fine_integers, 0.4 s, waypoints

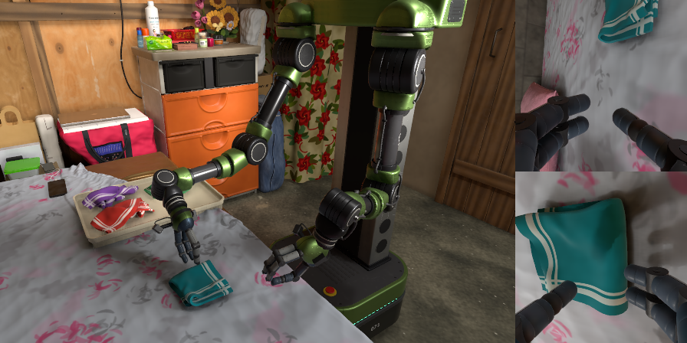R 620 26 534, -3 41 -91, 7 -91 -41, 44, tips 0 -31 145, 12 30 147, -12 30 147. L 509 282 601, 82 -25 -52, -54 -1 -84, 21, tips 0 19 146, 12 -18 146, -12 -18 146. Base. Camera 900 842 1192, -48 -77 -41, -85 53 0
61976,2626,53437,-27205,-1093,205,4382,0,-3113,14541,1152,2968,14673,-1152,2990,14667,50879,28242,60086,-15539,17784,-11346,2069,0,1941,14551,1152,-1847,14642,-1152,-1830,14632,0,0,0

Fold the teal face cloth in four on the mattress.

62040,3011,49423,-27057,-1065,245,4397,0,-3099,14617,1152,3039,14673,-1151,3000,14744,50873,28250,60081,-15537,17786,-11343,2104,0,1980,14576,1151,-1875,14655,-1151,-1860,14642,3,-1,-1
